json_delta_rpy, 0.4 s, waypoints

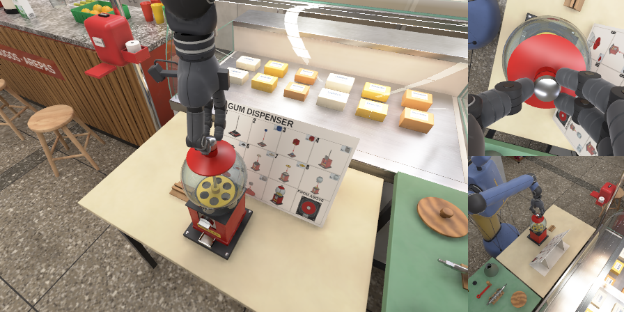R 662 -101 376, 0 0 -100, 100 2 0, 22, tips 0 -24 176, 15 20 178, -15 20 178. Base. Camera 328 -245 709, 65 18 -74, 24 -97 -2

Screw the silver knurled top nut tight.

{"arm": {"position": {"x": 0.0, "y": 0.1, "z": -0.4}, "rotation": {"roll": 0.1, "pitch": -0.2, "yaw": 23.7}, "grip": 0.20, "thumb": {"thumb_x": 0.0, "thumb_y": -4.3, "thumb_z": 0.4}, "index": {"index_x": 0.0, "index_y": 4.8, "index_z": 0.3}, "middle": {"middle_x": 0.0, "middle_y": 5.0, "middle_z": 0.3}}, "base": {"forward": -0.5, "left": 0.4, "turn_left": 0.0}}
